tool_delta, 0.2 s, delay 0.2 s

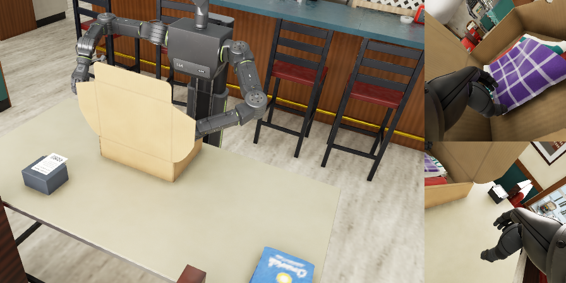R -512 843 1528, 1 100 0, -17 0 -99, 59, tips 13 4 105, 17 75 105, 3 75 106, -10 75 103, -23 76 91. L -115 971 1253, -10 99 4, 94 11 -31, 41, tips 13 -12 104, 17 -66 105, 4 -65 105, -11 -65 103, -24 -64 93. Base. Camera 1031, 5 58 82, 100 -9 0

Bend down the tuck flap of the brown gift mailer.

R500500500500500500499t500500500i500500500m500500500r500500500l500500500 L499504501494500500499t500499500i500500500m500499500r501499500l501497499 B500500500
